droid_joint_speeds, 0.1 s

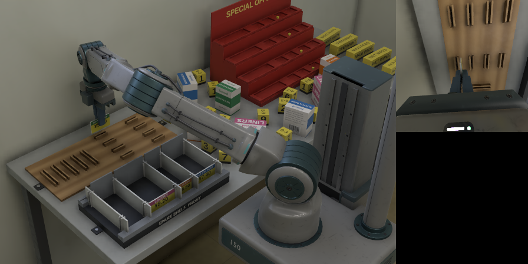R joints 62 68 -56 59 52 75 72, 119 -670 73, -1 -1 -100, 0 100 -1, 3. Torso joints 545. Base. Camera 965 612 1115, -57 -58 -58, -72 70 0

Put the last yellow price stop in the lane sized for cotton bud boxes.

[-0.56, -0.45, -0.10, 0.91, -0.12, -0.24, -0.14, 1.00, 0.000, 0.000, 0.000, 0.00]
